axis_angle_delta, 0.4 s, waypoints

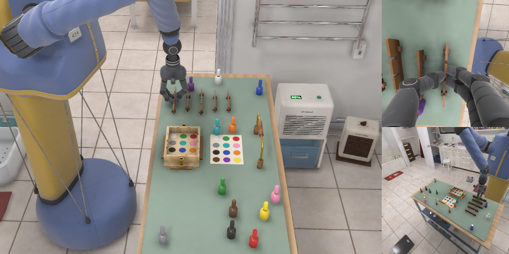R 513 88 51, 0 1 -100, -96 -28 -1, 0, tips 0 -12 176, 15 10 178, -15 10 178. Base. Camera 1113 -1448 1309, -24 71 -66, 95 32 0

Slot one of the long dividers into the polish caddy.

position: 0.7 -1.1 3.0; rotation: -0.91 -0.42 0.00 0.2; thumb: 0.0 1.4 -0.7; index: 0.0 -1.2 -0.5; middle: 0.0 -1.2 -0.5
base: 0.0 0.0 0.0
